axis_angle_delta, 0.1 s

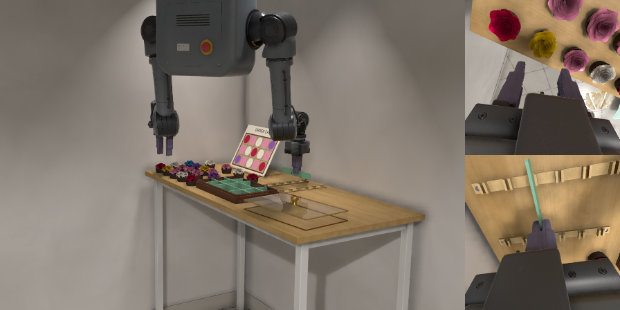R 448 -141 849, 0 -1 -100, -91 42 -1, 2. L 323 444 887, 0 0 -100, -20 -98 0, 50. Base. Camera -1684 -1130 1299, 84 51 -16, 52 -85 1

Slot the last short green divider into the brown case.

right position: -2.3 1.1 1.1; rotation: 0.03 0.02 1.00 7.9; gripper: 0.0
left position: 0.0 0.0 0.0
base: 0.0 0.0 0.0
